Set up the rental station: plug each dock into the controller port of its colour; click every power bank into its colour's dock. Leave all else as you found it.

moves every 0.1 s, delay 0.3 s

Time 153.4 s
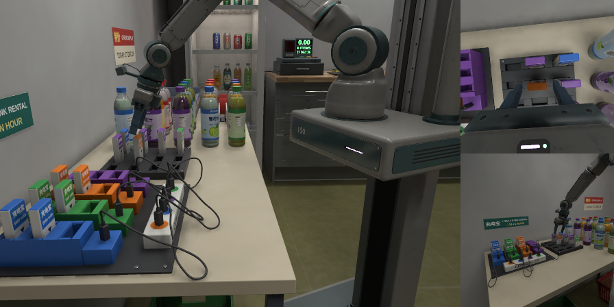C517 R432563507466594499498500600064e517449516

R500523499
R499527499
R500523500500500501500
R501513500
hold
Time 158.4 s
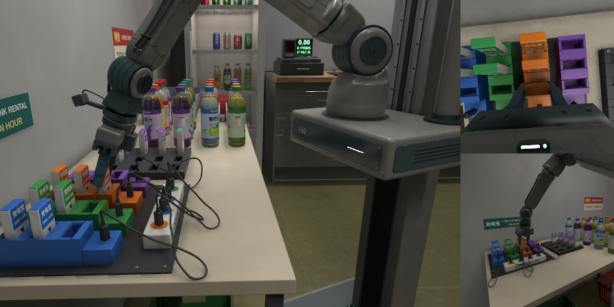C517 R432572431465594500498500600046e503453462

R500498500
hold
hold
R500498500500500499519
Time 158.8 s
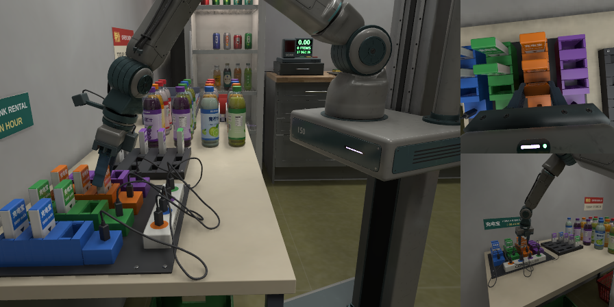C517 R432572431465594500498500600045e504452462

hold
hold
hold
R500493500
R500481501
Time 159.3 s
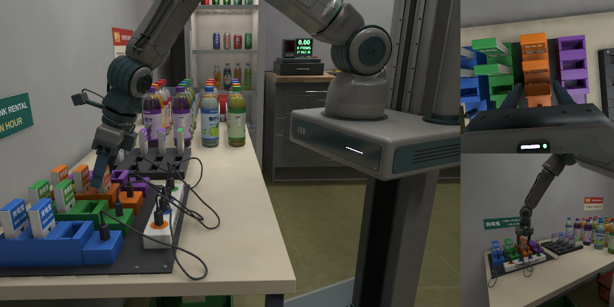C517 R432571431465594500498500600064e504452462

R499474505
R498475513
R495481525
R492488538
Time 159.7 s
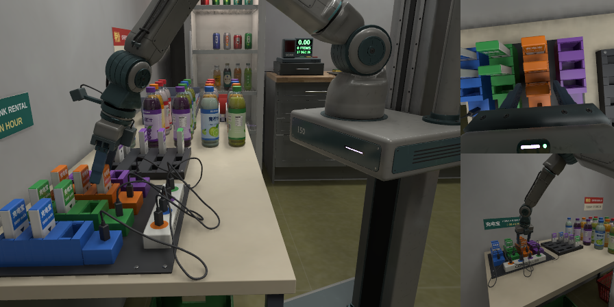C517 R432566431465594500498500600064e506449465

R491494547
R490498550e501501536
R490501552e500505537
R489502552e500506535
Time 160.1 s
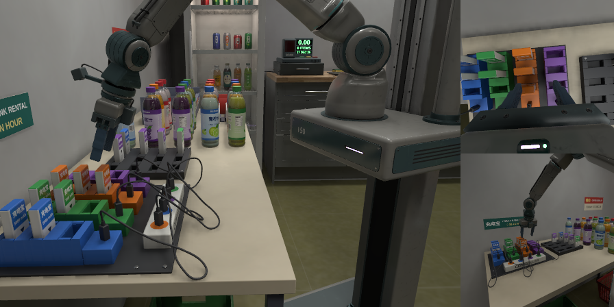C517 R429559444466594500498500600064e508445476

R489501551e501507534
R490501551e502508534
R490502552e502510535
R489502552e502512534
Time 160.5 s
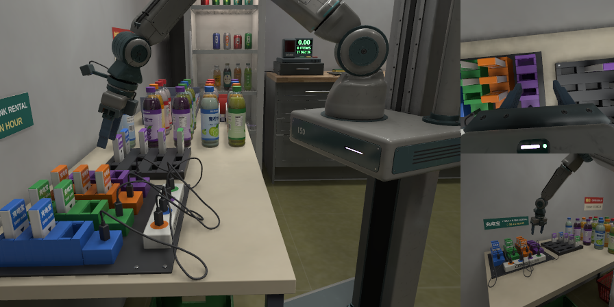C517 R425559466466594499498500600064e508448492

R489504551e502515532
R490506550e502517531
R491507544e502517527
R493507534e501514520
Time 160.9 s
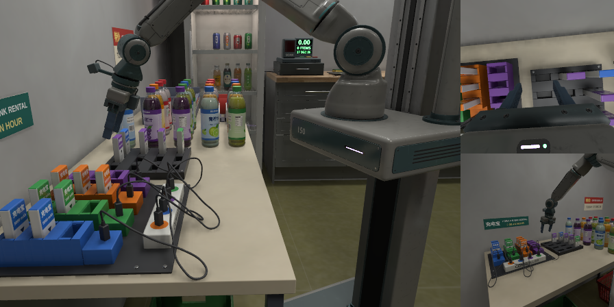C517 R421560488466594499498500600064e509453507

R495505521e501509512
R498502509e500504505
hold
hold
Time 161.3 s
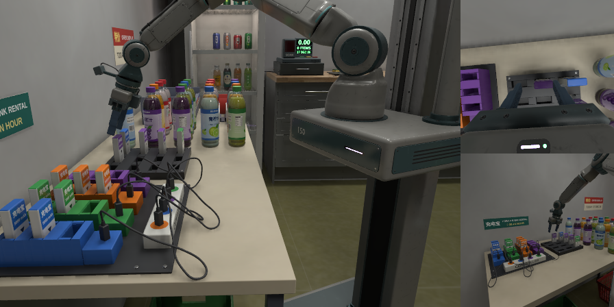C517 R417563506466594499498500600064e510459516

hold
R500511500
R500522500
R499526499
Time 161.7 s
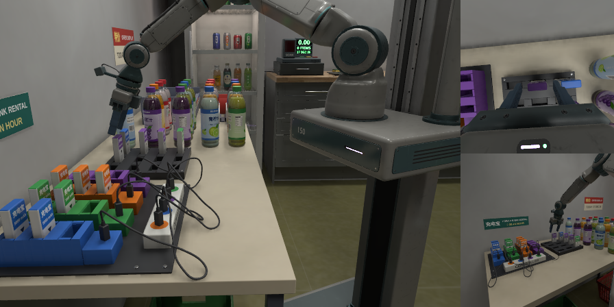C517 R417563507466594499498500600064e510459516

R500522499
R501514500
hold
hold
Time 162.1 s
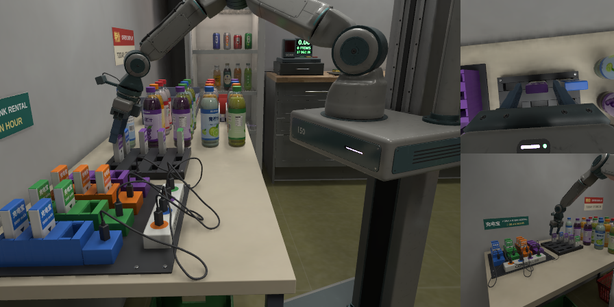C517 R417572506466594499498500600064e506464515

R500499499500500500460
R500500499500500500460
R500500500500500500460
R500500500500500500490
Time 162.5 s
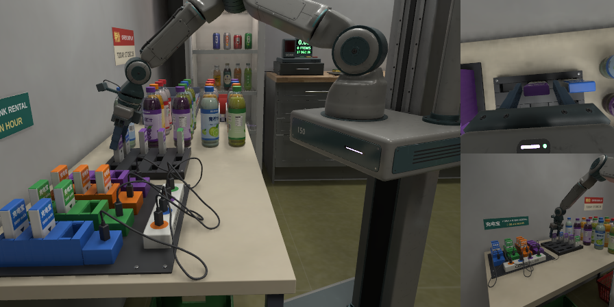C517 R417574507466594499498500600064e506465515

R500500500500500500490
R500500500500500500490
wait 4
R500487500
R499475498
R498472489
R497477478
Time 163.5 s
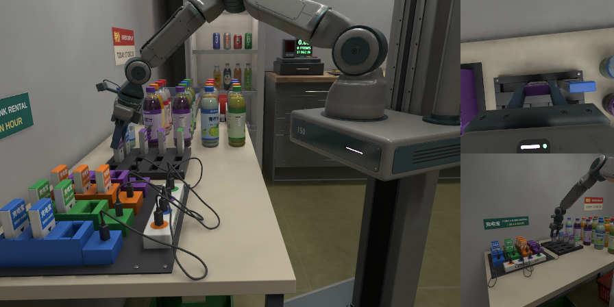C517 R417574507466594499498500600045e507464515

R495484464e497490481
R494489453e492494474
R493491449e490495470
R492491449e490496469
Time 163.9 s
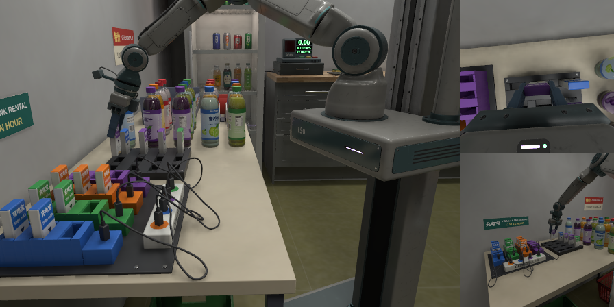C517 R416563500466594499498500600045e507458510

R493492449e491498469
R493492449e492500468
R493492449e492502469
R493494452e492504471
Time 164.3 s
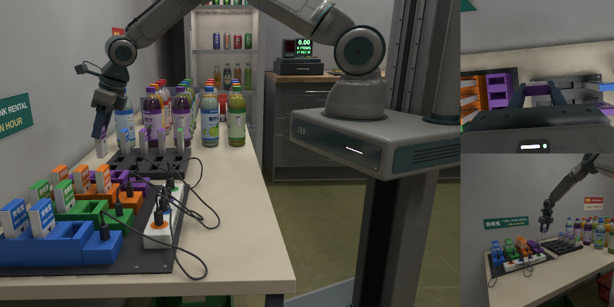C517 R413559478466594499498500600045e503456497

R495500463e493506477
R497506475
R499505488
hold
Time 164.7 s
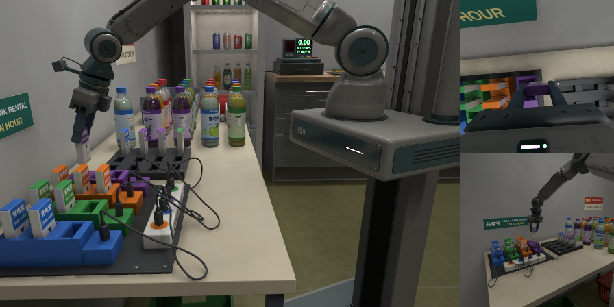C517 R409557457466594500498500600045e500458484

hold
hold
R500507500
R500515499
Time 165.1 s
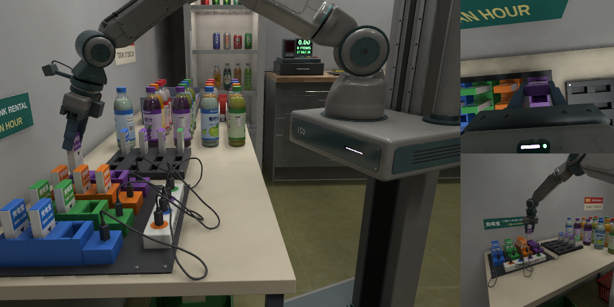C517 R409558452466594500498500600045e499459482

R499520499
R499520500
R501521500
R501522500
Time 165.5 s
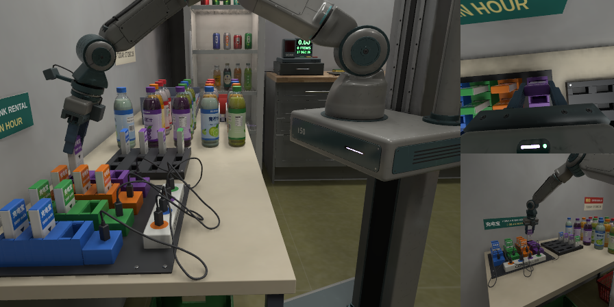C517 R409563452466594499498500600045e497462481

R500520500
R500516501
R500514501
R500513501
